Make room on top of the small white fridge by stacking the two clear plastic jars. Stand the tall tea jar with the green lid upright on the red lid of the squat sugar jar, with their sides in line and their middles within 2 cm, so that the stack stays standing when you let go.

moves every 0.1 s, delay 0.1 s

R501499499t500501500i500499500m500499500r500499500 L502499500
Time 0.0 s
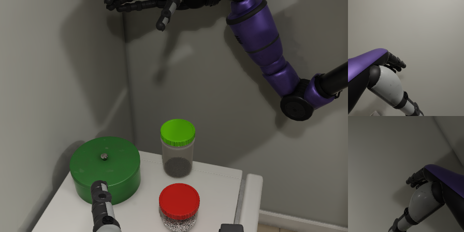C540 R472622516438519424422479559168t526482716i537682718m507683719r478684713l451681680e616713524 L450623336445509583583515554168t526518716i537318718m507317719r478316713l451319680e585719253

R500502497501500499500t500509501i500491501m500491500r500491500l500494504
R499507491502500497500t500512501i500486501m500488500r500488500l500491505
R501516480505500494500t500515501i500487500m500488500r500488500l500493504 L501499499
R504524468508500491500t500506500i500496500m500489500r500490500
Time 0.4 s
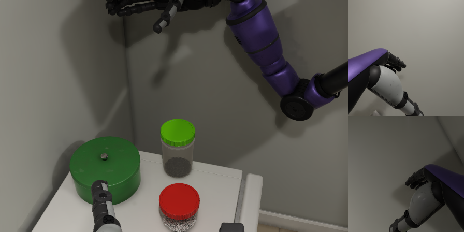C540 R472625513438523425421481559153t526492717i537670720m507673719r478674713l451674684e616712524 L450623336445509583583515554168t526518716i537318718m507317719r478316713l451319680e585719253

R510527461510501489500t500505500i500496500m500495500r500495500l501497502
R516527457511500488500t500501500i500499500m500501500r500496500l500496502
R521525456511499487500t500505501i500496500m500501500l500496502
R524523457511498487500t500501500i500501500l500501500
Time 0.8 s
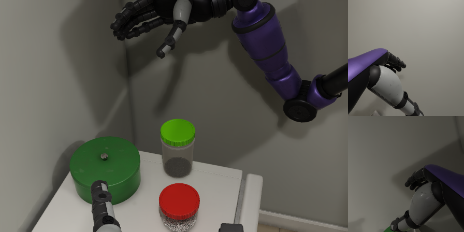C540 R476637499441540430421485559141t526499718i537665719m507667719r478667713l451669686e618714523 L450623336445509583583515554168t526518716i537318718m507317719r478316713l451319680e585719253

R526523458511497487500t500504500i500498500m500497500l500499501
R527523458512496486500t500506500i500497500m500497500
R528523459512496486500t500509501i500495501m500497500l500498501
R528524460511496485500t500497500i500501500
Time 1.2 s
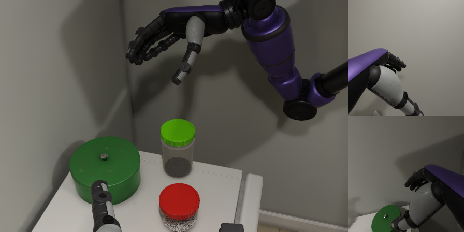C540 R489651480449562441420491559133t527505718i537662719m507665719r478665713l451666687e617713524 L450623336445509583583515554168t526518716i537318718m507317719r478316713l451319680e585719253

R527526461511495485500
R526526463511495486500
R521522471508496488500
R515515480506496490500t500499500
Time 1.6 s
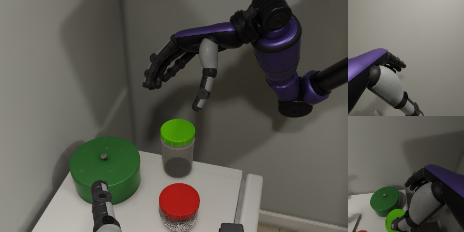C540 R501663465461578451419496558137t526501718i537664719m507664719r478665713l451667687e610709524 L450623336445509583583515554168t526518716i537318718m507317719r478316713l451319680e585719253

R508508490
R503503497501496496500
hold
R501499500
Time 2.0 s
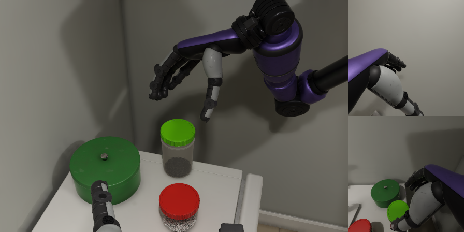C540 R505667461467582454418499557138t526500718i537664719m507664719r478665713l451667687e606708522 L450623336445509583583515554168t526518716i537318718m507317719r478316713l451319680e585719253

hold
hold
hold
R502498499
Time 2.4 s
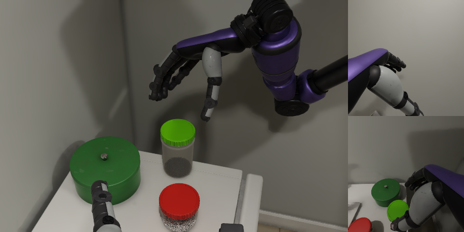C540 R505667461469582453417500555138t526500718i537664719m507664719r478665713l451667687e606707522 L450623336445509583583515554168t526518716i537318718m507317719r478316713l451319680e585719253

hold
R502498499
hold
hold
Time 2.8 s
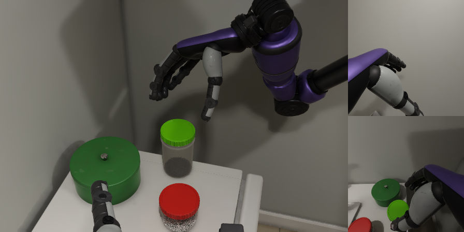C540 R505667461469582453417500555138t526500718i537664719m507664719r478665713l451667687e606707522 L450623336445509583583515554168t526518716i537318718m507317719r478316713l451319680e585719253

R501505495t500504500i500495500m500495500r500495500l500496502
R500513491
R499524488t500504500i500495500m500495500r500495500
R498531487t500504500i500495500m500496500r500495500
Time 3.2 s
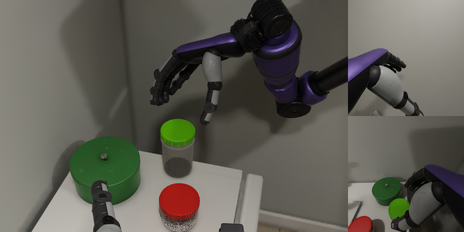C540 R505671459469583453417500555130t526503718i537660719m507660719r478661713l451663689e607708521 L450623336445509583583515554168t526518716i537318718m507317719r478316713l451319680e585719253

R499536488l501497501
R499535491t500499500i500499500m500499500
R499531494500501501500t500504500i500498500m500498500
R499525496t500502500i500499500m500499500
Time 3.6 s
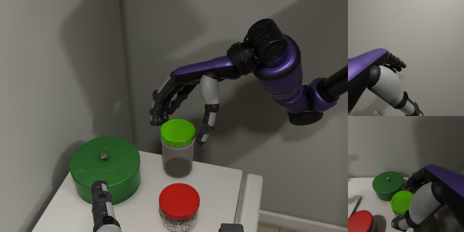C540 R503686454470583453416500555125t526505718i537656719m507657719r478657713l452660690e618716519 L450623336445509583583515554168t526518716i537318718m507317719r478316713l451319680e585719253

R500517497t500503500i500498500
R501509498i500501500
R501504499
R501500499500500500500i500501500
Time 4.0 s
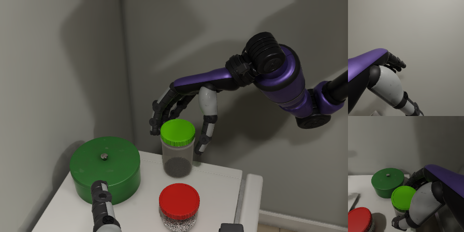C540 R503693453469583453417500555121t526508718i537655719m507656719r478656713l452660690e625719519 L450623336445509583583515554168t526518716i537318718m507317719r478316713l451319680e585719253

hold
hold
Rt500503500i500496500m500496500r500496500l500492501
Rt500511500i500488500m500488500r500488500l500484501
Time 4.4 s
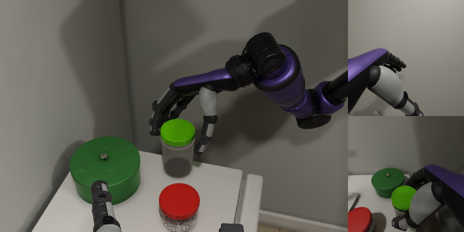C540 R503693453469583453417500555121t526509718i537655719m507655719r478656713l452660690e625719519 L450623336445509583583515554168t526518716i537318718m507317719r478316713l451319680e585719253

Ri500488500m500488500r500488500l500486501
Rt500510500i500488500m500488500r500488500l500488500
Rt500509500i500488500m500488500r500488500l500490500
Rt500509500i500488500m500488500r500488500l500495500
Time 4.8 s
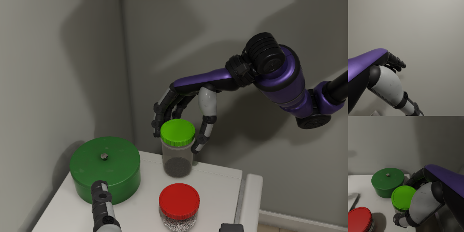C540 R503693453469583453417500555094t527520718i537641719m507641719r478642713l452641691e625719519 L450623336445509583583515554168t526518716i537318718m507317719r478316713l451319680e585719253

Rt500509500i500495500m500501500r500495500l500496500
Rt500502500i500500499m500500499r500496500
Rt500509499i500497499m500498499
Rt500514498i500491499m500493499
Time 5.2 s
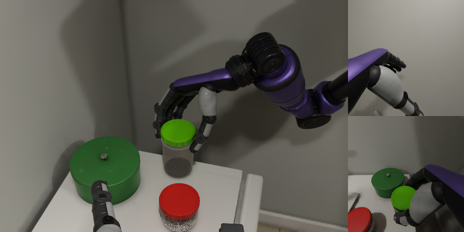C540 R503693453469583453417500555087t527524718i537636719m507638719r478633713l452635691e625719519 L450623336445509583583515554168t526518716i537318718m507317719r478316713l451319680e585719253

R501498500t501516498
R501492500t501518498i500488499m500491499r500498500l500498500
R501484499r500497500l500497500
R501469496500499500500e471486501
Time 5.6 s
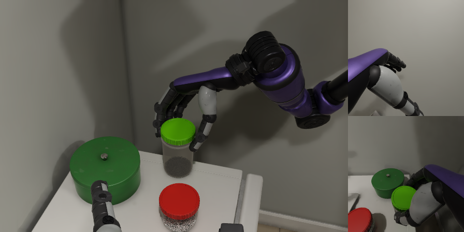C540 R503691453469583453417500555084t527525718i537635719m507637720r478630713l452634691e624719518 L450623336445509583583515554168t526518716i537318718m507317719r478316713l451319680e585719253

R501458493501497500500
R500452486501492500500
R499454477501488499500e453472498
R498461466500485499500e457466510
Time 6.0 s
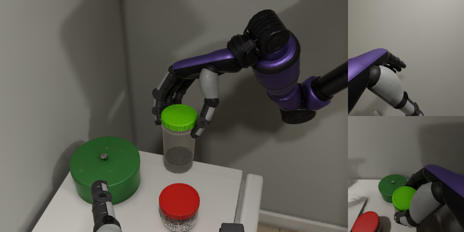C540 R503676450471582452414499551083t527525718i537633719m507636720r478628713l452632691e610712517 L450623336445509583583515554168t526518716i537318718m507317719r478316713l451319680e585719254

R499470458500483500500e464468512
R499481453500482500500e473472513
R500489450499483500500e481481503
R500496450498486501500e486486501
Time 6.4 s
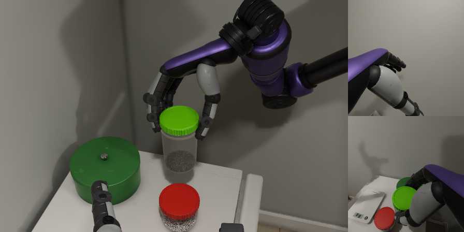C540 R503664430486584448403501526083t527525718i537633719m507636720r478628713l452632691e593698520 L450623336445509583583515554168t526518716i537318718m507317719r478316713l451319680e585719254

R501502452498489502500e491491502
R501506460498494502500e496499496
R502508469497498501500e501501499
R503509480e504500507
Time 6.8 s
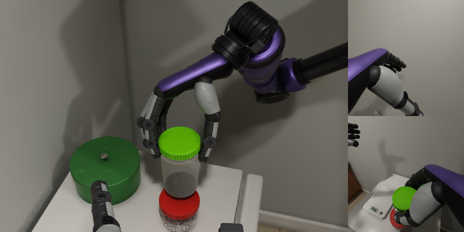C540 R503665413494584447401501513083t527525718i537633719m507636720r478628713l452632691e585691519 L450623336445509583583515554168t526518716i537318718m507317719r478316713l451319680e585719254

R501507490e506500511
R501503497498500501500e506502509
hold
hold
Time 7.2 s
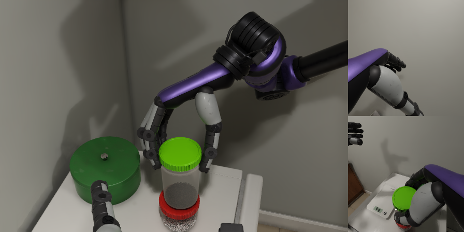C540 R504668407493583445401500512083t527525718i537633719m507636720r478628713l452632691e585690521 L450623336445509583583515554168t526518716i537318718m507317719r478316713l451319680e585719253

hold
R501500499
R500502498
R500503497
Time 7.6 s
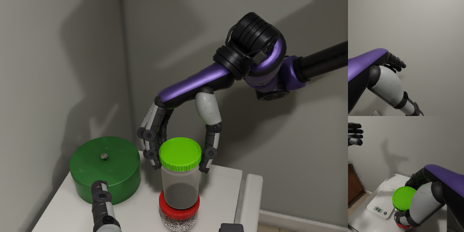C540 R504668407493583444401500513083t527525718i537633719m507636720r478628713l452632691e586690521 L450623336445509583583515554168t526518716i537318718m507317719r478316713l451319680e585719253

R500502498
R500502498
R500502498
R500503498
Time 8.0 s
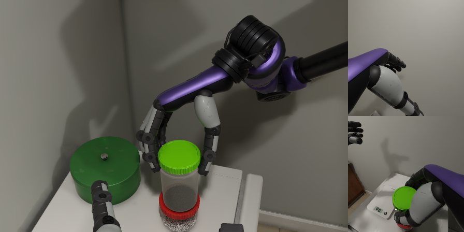C540 R503670406493583444401500512083t527525718i537633719m507636720r478628713l452632691e586691521 L450623336445509583583515554168t526518716i537318718m507317719r478316713l451319680e585719253

R501503499
R502505500
R501507500
R501498500 L501499500
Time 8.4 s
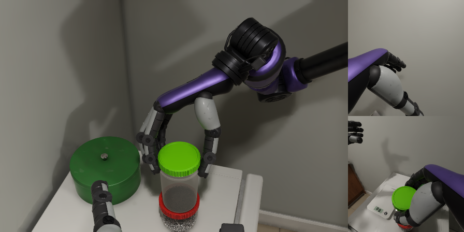C540 R503671405493583444401499512083t528525718i538633719m507636719r478628713l452632691e587692521 L450623336445509583583515554168t526518716i537318718m507317719r478316713l451319680e585719253

hold
hold
hold
hold
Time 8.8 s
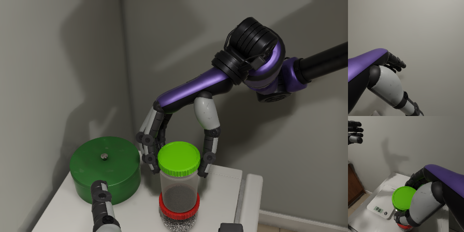C540 R503670406493583444401500512083t527525718i538633719m507636720r478628713l452632691e587692521 L450623337445509583583515554168t526518716i537318718m507317719r478316713l451319680e585719254

R501499500
Rt500511499i499494500m501495499
Rt500502500i500499500m500499500
Rt500499500i500501500m500501500r500501500l500501500
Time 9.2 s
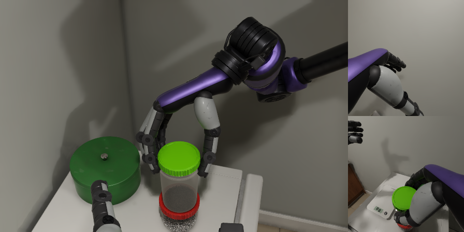C540 R503670406493583444401500513083t527525718i537633719m507636720r478628713l452632691e587692521 L450623336445509583583515554168t526518716i537318718m507317719r478316713l451319680e584719254

Rt500498500i500502500m500503500r500503500l500503500
Rt500497500i500504500m500504500r500505500l500505500
Rt500495500i500508500m500506500r500509500l500509500
Rt500487500i500516500m500513500r500519500l500521500
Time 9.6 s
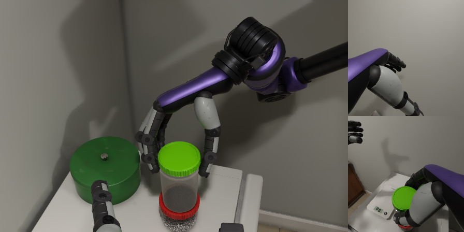C540 R503670406493583444401500513089t527522718i538636719m507639720r478631713l452635691e587692521 L450623336445509583583515554168t526518716i537318718m507317719r478316713l451319680e585719254

Rt499488500i499515500m500513500r500520500l500520499
Rt499493500m500509499r500515500
hold
Rl500501500
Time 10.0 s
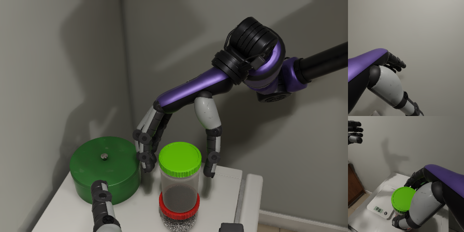C540 R503670406493583444401500513117t526510718i537653719m506653720r478653713l452657690e587692521 L450623336445509583583515554168t526518716i537318718m507317719r478316713l451319680e585719254

hold
R501498501
R502493503499500500500
R503485508498500500500
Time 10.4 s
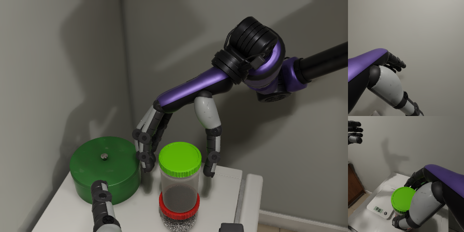C540 R503670406493583444401500513117t526510718i537653719m506654719r478654713l452658690e587692521 L450623336445509583583515554168t526518716i537318718m507317719r478316713l451319680e585719254

R503475514497500501500
R504465519496500501500
R505458523495499500500
R505454524495499500500
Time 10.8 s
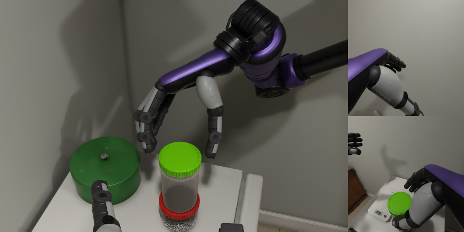C540 R504658413492579440401500513117t526510718i537653719m506654719r478655713l452658690e586689524 L450623336445509583583515554168t526518716i537318718m507317719r478316713l451319680e585719253

R504455524495500501500
R503460520496500501500
R503471513
R502483507499500500500
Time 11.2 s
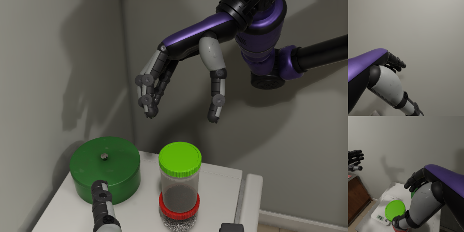C540 R505640422491575434401500513117t526510718i537653719m506654719r478655713l452658690e584683529 L450623337445509583583515554168t526518716i537318718m507317719r478316713l451319680e585719253

R501493502499500500500
hold
hold
hold
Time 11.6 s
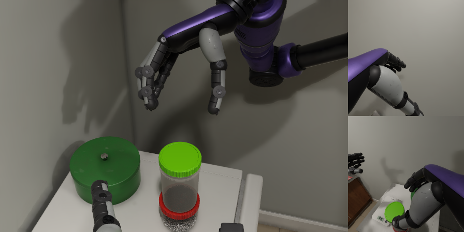C540 R505638423492574434401500513117t526510718i537653719m506654719r478655713l452658690e582681530 L450623337445509583583515554168t526518716i537318718m507317719r478316713l451319680e585719253

hold
hold
hold
hold
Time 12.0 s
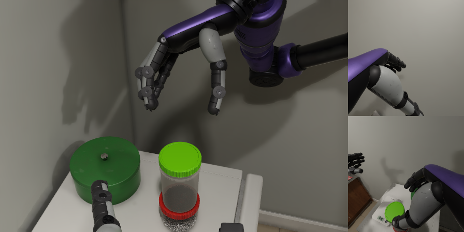C540 R505638423492574434401500512117t526510718i537653719m506654719r478655713l452658690e582681529 L450623337445509583583515554168t526518716i537318718m507317719r478316713l451319680e585719254

hold
hold
hold
hold
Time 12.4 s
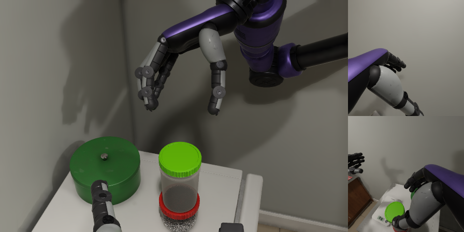C540 R505638423492574434401500512117t526510718i537653719m506654719r478655713l452658690e582681529 L450623336445509583583515554168t526518716i537318718m507317719r478316713l451319680e585719254

hold
hold
hold
hold
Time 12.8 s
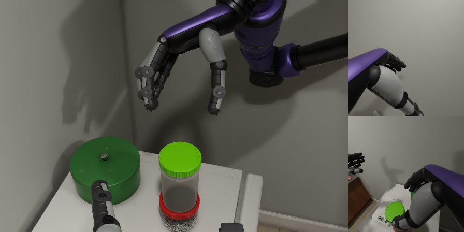C540 R505638423492574434401500512117t526510718i537653719m506654719r478655713l452658690e582681529 L450623336445509583583515554168t526518716i537318718m507317719r478316713l451319680e585719254

hold
hold
hold
hold
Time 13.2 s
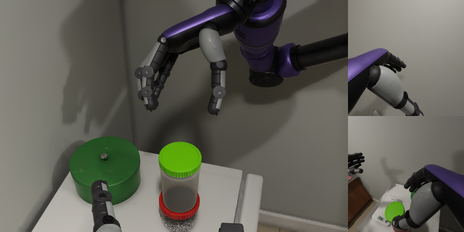C540 R505638423492574434401500512117t526510718i537653719m506654719r478655713l452658690e582681529 L450623336445509583583515554168t526518716i537318718m507317719r478316713l451319680e585719254

done
